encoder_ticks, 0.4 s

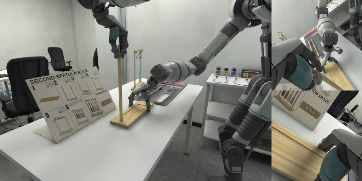R joints 47 -1 -64 77 -5 -85 75, 653 208 21, 0 0 -100, 98 -22 0, 106, tips 21 -5 153, 30 123 156, 6 121 155. L joints 103 56 -98 70 131 -87 -96, 699 411 363, 2 -2 -100, 29 96 -2, 3, tips 21 -46 153, 34 -71 155, 8 -67 153. Torso joints 550. Base. Camera 420 1089 420, 27 -91 -30, -96 -28 -1
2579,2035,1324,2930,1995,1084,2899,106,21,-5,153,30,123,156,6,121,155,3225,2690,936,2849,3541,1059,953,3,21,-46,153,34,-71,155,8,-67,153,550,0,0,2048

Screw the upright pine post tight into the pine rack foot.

2578,2034,1324,2925,1995,1086,2900,91,22,14,155,29,115,158,6,112,155,3243,2587,897,2754,3485,840,628,0,23,-58,148,32,-63,151,9,-67,153,550,0,0,2048
